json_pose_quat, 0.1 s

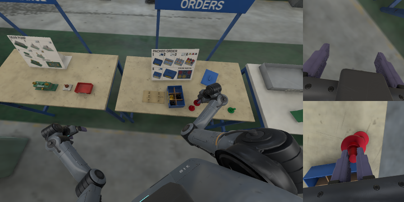R 268 -526 140, 0 0 -100, -88 47 0, 17. L 527 418 135, 0 0 -100, 0 -100 0, 94. Base. Camera 208 -28 925, 31 -18 -93, -51 -86 0
{"right": {"position": [0.268, -0.526, 0.140], "rotation": [0.001, 0.515, -0.857, 0.001], "gripper": 0.017}, "left": {"position": [0.527, 0.418, 0.135], "rotation": [0.000, -1.000, 0.000, 0.000], "gripper": 0.094}, "base": [0.000, 0.000, 0.000]}

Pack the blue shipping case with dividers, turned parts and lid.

{"right": {"position": [0.300, -0.487, 0.140], "rotation": [-0.001, 0.515, -0.857, -0.001], "gripper": 0.000}, "left": {"position": [0.528, 0.418, 0.135]}}
